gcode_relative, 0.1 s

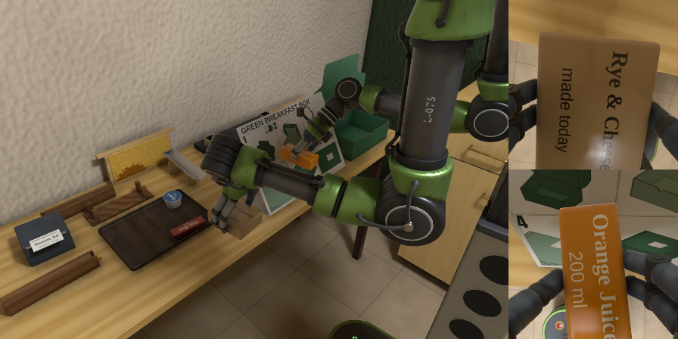R 446 -109 193, 45 0 -89, -1 -100 0, 43, tips 0 -29 145, 12 30 146, -12 30 146. L 410 232 193, 20 0 -98, 0 -100 0, 79, tips 0 48 145, 12 -48 147, -12 -48 147. Base. Camera -64 728 794, 53 -64 -56, -77 -64 0

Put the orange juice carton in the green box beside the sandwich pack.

T1 G91 G1 X0.5 Y0.3 Z-0.2 A0.0 B0.0 C0.0 S27.8
T2 G91 G1 X0.5 Y0.3 Z-0.3 A0.0 B0.0 C0.0 S63.8
M100 (base) 1.2 -26.8 -0.6
